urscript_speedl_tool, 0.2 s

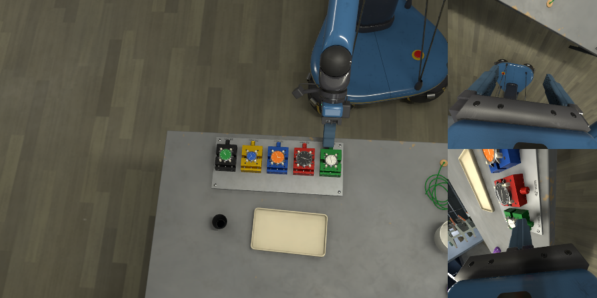R 138 1320 485, -6 75 -66, 7 66 74, 0. L 473 1161 613, -1 100 -1, -99 -1 -13, 94. Camera 2218, -10 94 34, 99 11 0

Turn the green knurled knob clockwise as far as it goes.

speedl(in_tool([-0.092, 0.027, 0.033, 0.00, 0.00, 0.00]), a=5) # right
rq_move(253) # right
speedl(in_tool([0.000, 0.000, 0.000, 0.00, 0.00, 0.00]), a=5) # left
rq_move(0) # left
